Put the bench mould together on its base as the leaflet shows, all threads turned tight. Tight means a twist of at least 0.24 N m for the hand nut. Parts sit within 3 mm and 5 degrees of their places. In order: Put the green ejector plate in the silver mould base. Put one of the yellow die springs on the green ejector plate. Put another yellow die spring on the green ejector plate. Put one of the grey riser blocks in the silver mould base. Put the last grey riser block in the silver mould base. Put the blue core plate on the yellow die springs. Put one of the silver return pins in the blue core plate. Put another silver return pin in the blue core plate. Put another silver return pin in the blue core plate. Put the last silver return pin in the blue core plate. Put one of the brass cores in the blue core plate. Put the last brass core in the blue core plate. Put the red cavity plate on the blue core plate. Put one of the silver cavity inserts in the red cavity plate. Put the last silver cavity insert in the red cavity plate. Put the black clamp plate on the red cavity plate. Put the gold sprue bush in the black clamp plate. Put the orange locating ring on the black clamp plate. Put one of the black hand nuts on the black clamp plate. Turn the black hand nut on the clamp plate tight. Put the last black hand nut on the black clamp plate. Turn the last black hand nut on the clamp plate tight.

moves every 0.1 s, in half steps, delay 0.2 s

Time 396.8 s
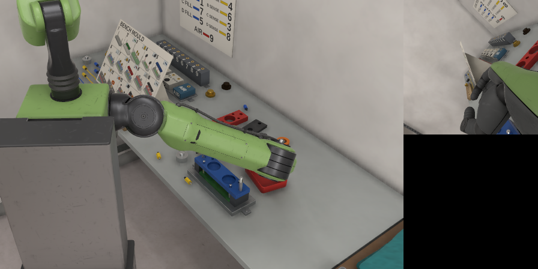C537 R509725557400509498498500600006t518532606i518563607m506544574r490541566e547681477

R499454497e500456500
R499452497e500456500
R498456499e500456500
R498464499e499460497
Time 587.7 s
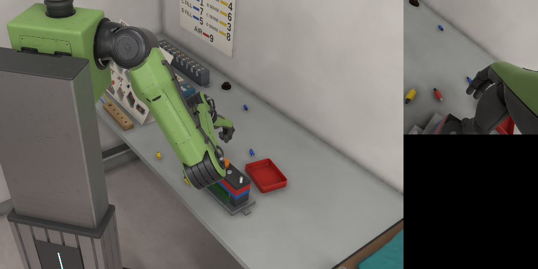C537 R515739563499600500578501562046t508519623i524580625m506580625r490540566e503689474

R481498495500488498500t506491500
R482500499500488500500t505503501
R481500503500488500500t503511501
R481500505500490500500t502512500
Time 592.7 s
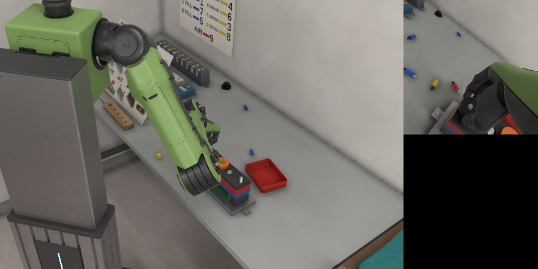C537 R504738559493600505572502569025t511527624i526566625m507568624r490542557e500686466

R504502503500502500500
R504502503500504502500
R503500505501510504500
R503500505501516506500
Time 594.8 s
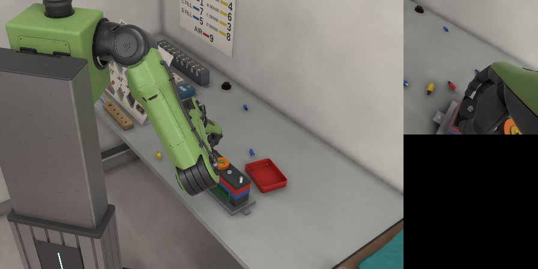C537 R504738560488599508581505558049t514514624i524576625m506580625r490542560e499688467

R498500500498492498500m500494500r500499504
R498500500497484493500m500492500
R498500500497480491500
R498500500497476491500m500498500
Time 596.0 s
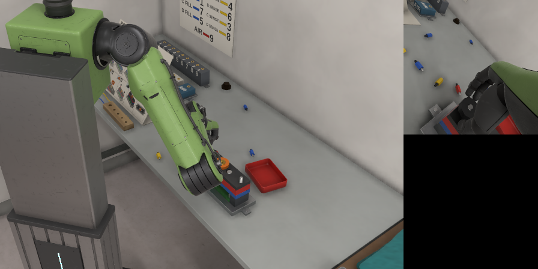C537 R504739560506600500548497588044t515517624i524576625m507576625r490540566e501684464

R502502500499482492500
R502502500499486492500
R502502500499492496500
R504504501t497501500
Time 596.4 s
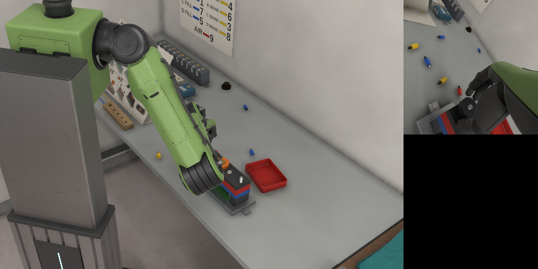C537 R504738559515599500532495594044t517517624i524576625m507576625r490540566e502683463

hold
R504502501500500500500t498504500i500496500m500496500
Rt499504500i500495500m500495500
R504502503t500504500i500495500m500495500
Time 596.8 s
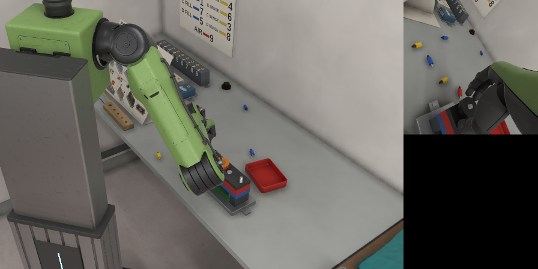C537 R504738559515599500531495595042t515519624i524575625m507576625r490540566e502683463

Rt501504500i500495500m500495500
Ri500495500m500495500
Rt501504500i499500500m500495500
Rt501504500m499500500
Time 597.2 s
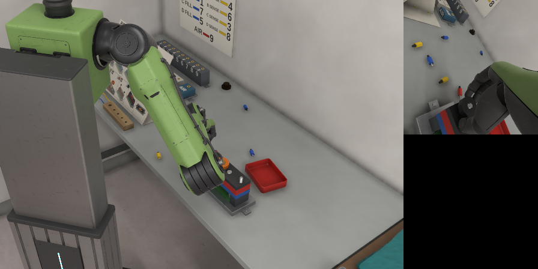C537 R504738559516599500531495595033t514521624i524570626m507569625r490540566e502683463

Rt501505500i500501500m500501500
hold
Rt501505500
Rt501507499i499495499m500495499
Rt503524492i498486496m499487495r500500498
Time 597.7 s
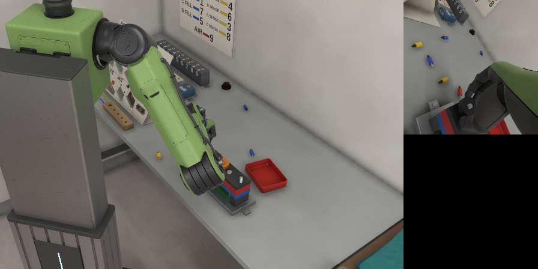C537 R504738559516599500531495595028t515526624i523570625m506568625r490540565e502683463

Rt505539483i497479493m499480491r500500497
Rt506543479i497477492m499479490
Ri498477492m499479490r500500497
R503500505501512506500r500500497
R505500505502522511500
R503500505504526513500i496477492m500480491r500500497
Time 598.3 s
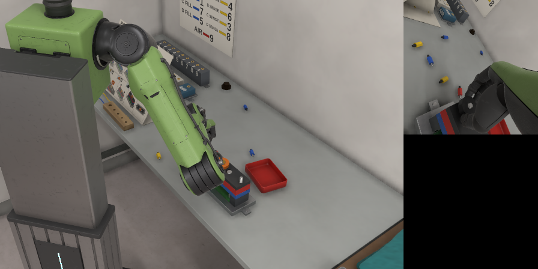C537 R504739559514599500534495594025t514527624i525569625m505567625r490540561e502683464

R503500505504528515500
R506500503504528515500
R506500503504528513500t511543479r500501498
R506500501504528513500
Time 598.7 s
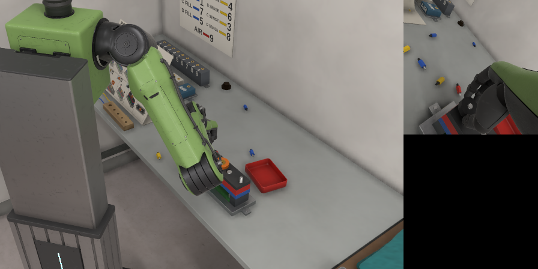C537 R504739559504600501552497585025t510527624i524567625m505567624r490540558e501684465

R506500501504530513500
R506500503504530513500t513543479r500501499
R504500503504528511500
R502500502503518509500
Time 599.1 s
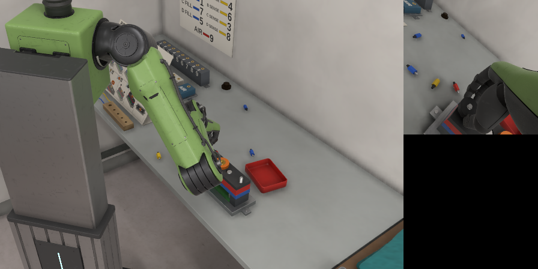C537 R504739559495600504568501573025t509527624i524566625m505566624r490542557e501685466

R502500502t515544478r500501499
hold
Rt516544478m501483493
hold
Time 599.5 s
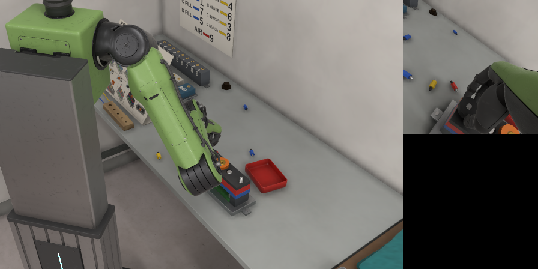C537 R504739559492600505573502568024t509527624i525567625m505565624r490543556e500686466

R499498504501510504500
R499498504503520509500
R499498506502526511500t516544477i496478492
R499498506503524509500
R499498506501514506500t519544477
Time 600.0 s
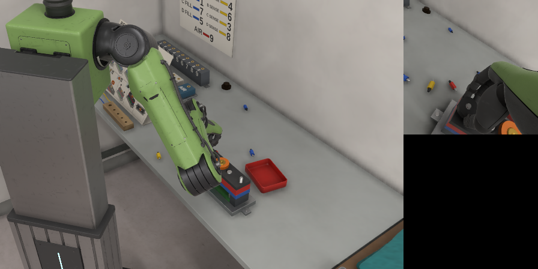C537 R505739559489599507580505560023t508527624i525567625m506565624r490543556e499687467

R499498506502506502500
hold
hold
R497498508t516535486i496483494m500488495
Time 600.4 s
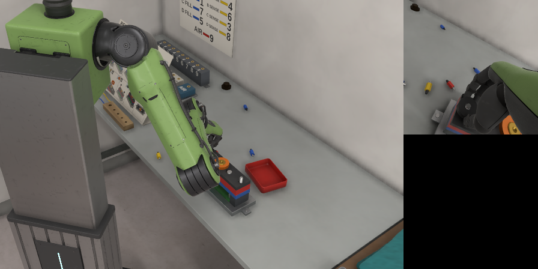C537 R505739559487599508583506555024t509527624i525567625m506565624r490543556e499687467

Rt506513498i498494499m500496499
Rt500499500i500501500m500501500
Rt500498500i500502500m500502500
Rt501498499i500504500m500503500
Rt502497499i500505500m500504500
Rt505491500i500509500m500511501r500498504
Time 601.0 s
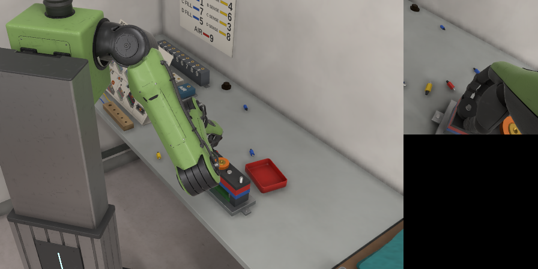C537 R505738559487599509583506555030t507523624i525569625m505567624r490543556e499687467

Rt508492500i499505500m501512501r500499505
Rt506495501m501507501r500500507
Rt503501501m501504501r500499506
Ri499500500m500500501r500499505
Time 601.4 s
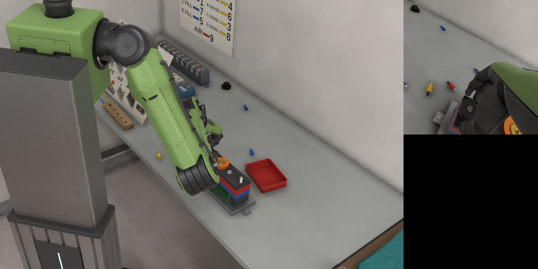C537 R504738560487599509583506555047t514515624i525576625m506578625r490542561e499688468

R498502500498492498500m500498500
R498502500497484493500
R498500500495478491500
R498500500496474489500m500499500
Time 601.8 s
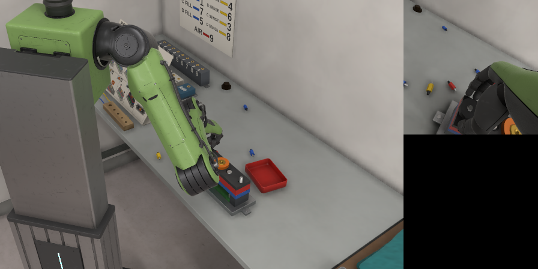C537 R504739560489599507580505559044t515517625i524576625m506577625r490541565e499688467

R496502501496470487500
R496502499496468487500
R498500500496468487500
R498500500496468485500
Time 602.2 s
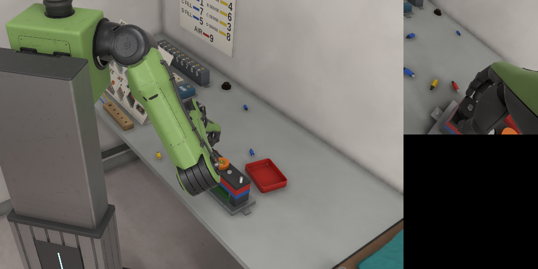C537 R504739560497600502566501575044t515517625i524576625m506577625r490541565e500686466

R498500502496470485500
R498502500496470485500
R498502500498474488500t500501500
R500502500498478489500
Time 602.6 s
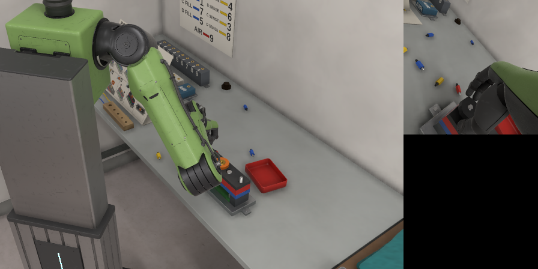C537 R504739560508600500546497589044t516517625i524576625m506576625r490541565e500685465

R502502500498480489500t498501500
R504504501499484492500
R504504503499490496500t497501499
hold
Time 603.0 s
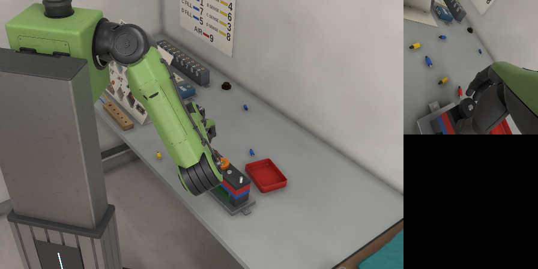C537 R504738560515599500532495595044t517517625i524576625m506576625r490541565e501684464

R506504503500500500500t498505500i500496501m500495500
Rt498505500i500496500
Ri500495500m500495500
Rt498505500i500494500m500495500
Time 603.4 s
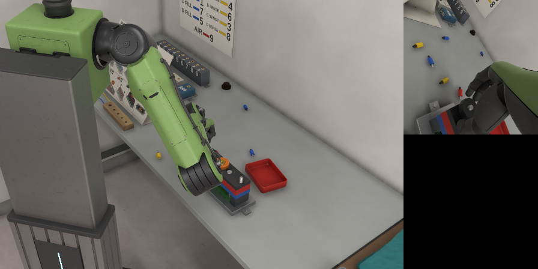C537 R503738560516599500530495595040t517517625i524573626m506573625r490541565e501684464

R506504503t498505500m500495500
Ri500495500m500499500
Rt499507500i500499500
hold
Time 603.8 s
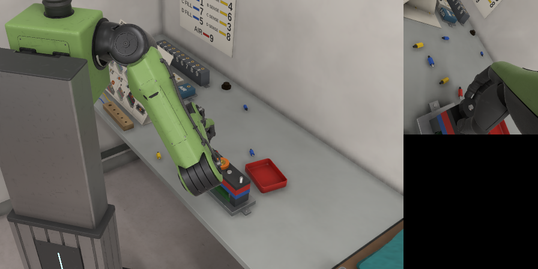C537 R503738559516599500530495595036t516518625i524568626m506570626r490541565e501684463

Rt499508499
Rt499509499
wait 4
Rt500501499i500497499
Rt501518495i499489497m500491497r500500499
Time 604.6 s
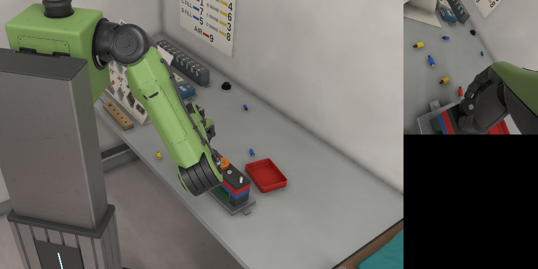C537 R503738559516599500530495595031t515524625i524569626m506571626r490541565e501684463

Rt503534487i498482494m499483493r500500497
Rt505545479i497476491m499478490
R506502503501508504500i496478492r500500497
R506502503503518509500r500500497
R508502503502524512500
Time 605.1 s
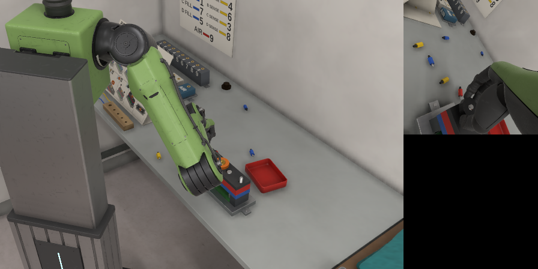C537 R504739559515599500532495595026t515526624i525566625m506568625r490541562e501684464

R508500503504528513500t507543479r500500497
R510500502504530515500
R510500500504530515500r500501497
R510500500504530513500t512544478
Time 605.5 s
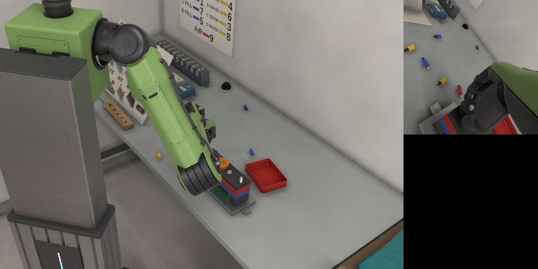C537 R503739560505600501549497587026t511526624i524565625m507568625r490541559e500685465

R510500500504530513500
R508500499504530513500t514544478r500501499
R508500499504530513500
R508500499502524511500
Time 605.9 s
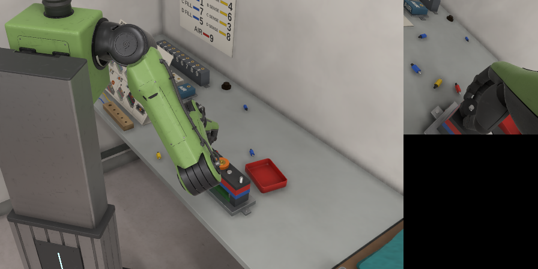C537 R503738560497600503564499577025t509526624i524565625m506568624r490542557e500686466

Rt516544478m499480492
R506500501500506502500
Rt518545478
hold
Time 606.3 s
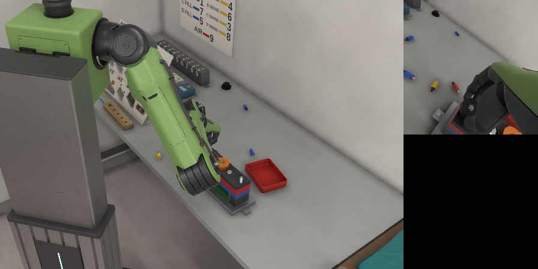C537 R504739560493600505572502569025t508526624i524564625m506568624r490543556e500686466

R506500499500508502500
R504500501501516506500t518545477
R504500501503520509500
R504500501503522509500
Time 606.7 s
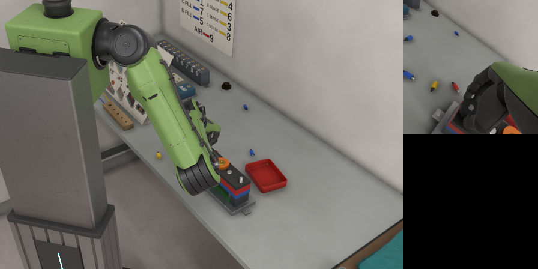C537 R504738560492599506574502568025t509526624i524565625m506567624r490543556e499687466

R504500501501520506500t519545477i496479492
R504500501
hold
hold
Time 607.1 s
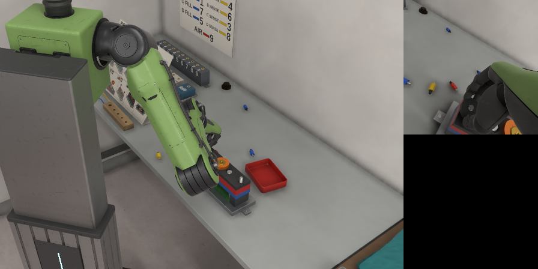C537 R504738560488599508581505559025t510526624i525564625m506568624r490543556e499688467

Rt511525493i497489497m500490497
Rt499500500i500499500m500499500
Rt499499500i500501500m500501500
Rt500498500i500503500m500503500
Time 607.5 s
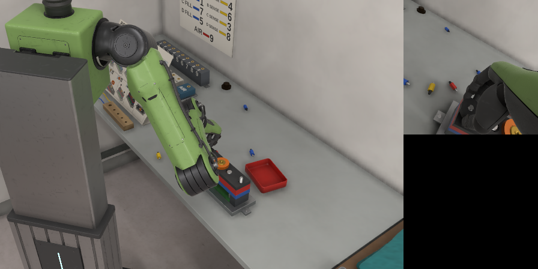C537 R504738560488599508581505559027t510524624i525565625m506568624r490543556e499688467

Rt501498499i500504500m500504500
Rt502493499i500508499m500509500r500499502
Rt504491500i499510500m500514501r500499505
Rt504494500m500514501r500499505
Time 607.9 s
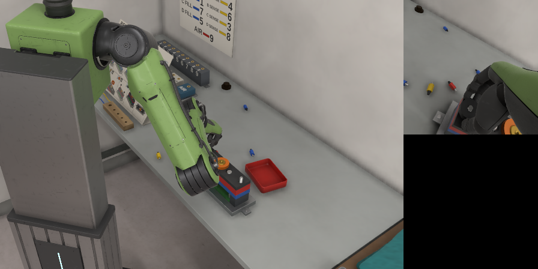C537 R504738560488599508582505557036t510520624i525570625m506572624r490542557e499688467

Rt503499501m501512501r500499506
Rm501500500r500499505
R500490500500504500500t501502500m500493500
R500470500500508500500m500492500
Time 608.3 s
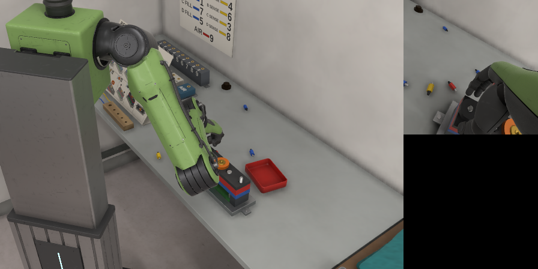C537 R504738560488599508582506557051t514515625i524577625m507585625r490541565e499688468

R498454500500510498500t501505500i500499500m500501500
R498446500501510496500t501500500i500501500m500499500r500500501
R500452502501506496500t500499500
R500468502501502496500m500497500
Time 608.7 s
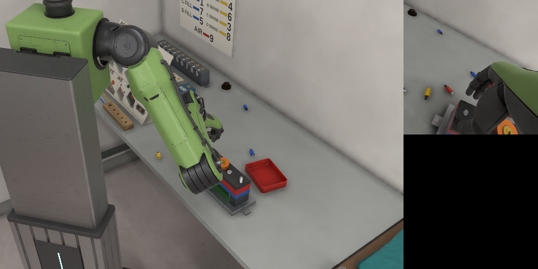C537 R504728560490599510586504551046t515518624i524577625m506580625r490540566e502687469

R500482500
hold
hold
hold
